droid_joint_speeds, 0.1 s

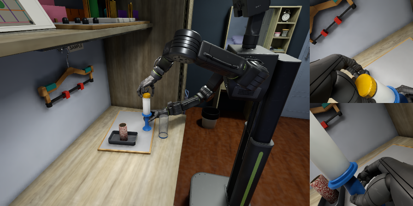R joints 20 11 -55 85 -43 -27 149, 541 95 76, 41 88 -26, 91 -42 0, 18, tips 13 21 105, 20 52 105, 6 52 105, -9 36 47, -18 35 43. L joints 117 26 -124 109 69 -69 106, 539 100 242, -1 -1 -100, -95 -31 1, 49, tips 13 -9 105, 20 -70 106, 5 -70 106, -8 -34 55, -18 -32 50. Torso joints 817. Base. Camera 292 941 634, 21 -87 -45, -97 -23 1

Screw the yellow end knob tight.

[0.00, 0.00, 0.00, 0.00, 0.01, -0.01, -0.01, 0.96, 0.000, 0.000, 0.000, 0.000, 0.000, 0.000, 0.000, 0.000, 0.000, 0.000, 0.000, 0.000, 0.000, 0.000, 0.000, 0.18, -0.80, -0.43, -0.83, 1.38, -0.45, 1.25, 0.39, 0.000, 0.000, 0.000, 0.000, 0.000, 0.000, 0.000, 0.000, 0.000, 0.000, 0.000, 0.000, 0.000, 0.000, 0.000, -0.001, 0.000, 0.000, 0.00]
